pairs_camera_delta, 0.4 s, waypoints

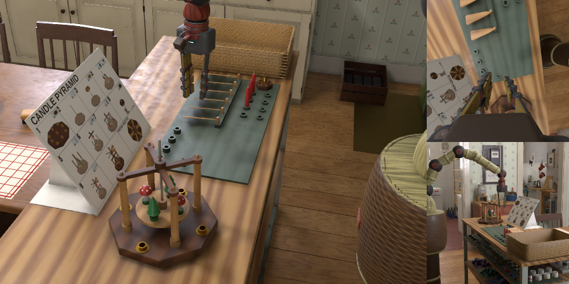R -49 -143 1406, -3 83 56, 90 27 -35, 30. Base. Camera 907, 2 -82 -57

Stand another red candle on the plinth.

position x=+78 y=-45 z=+118 rotation rx=-0.1 ry=+1.3 rz=+0.7 | base forward=+0 left=+0 turn_left=+0.0
